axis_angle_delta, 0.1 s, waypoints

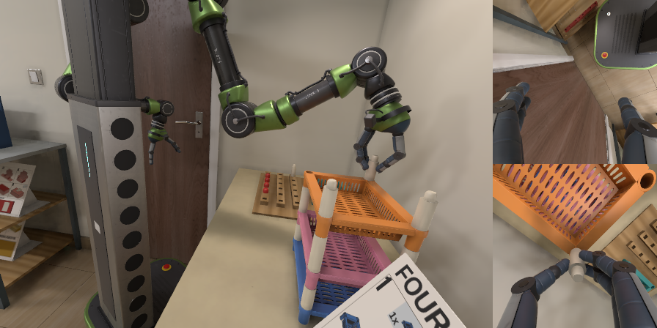R 233 -704 284, 3 2 -100, 20 98 2, 12, tips 0 -14 144, 12 14 146, -12 15 146. L 207 207 92, 29 -3 -96, -95 9 -29, 126, tips 0 75 145, 12 -74 147, -12 -74 147. Base. Camera -393 -795 437, 75 59 -31, 64 -76 8

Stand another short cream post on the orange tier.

right position: 0.0 0.0 -0.2; rotation: 0.85 0.50 0.17 0.1; gripper: 0.0; thumb: 0.0 0.1 -0.1; index: 0.0 -0.1 0.0; middle: 0.0 -0.1 0.0
left position: 0.0 0.0 0.0
base: 0.0 0.0 0.1
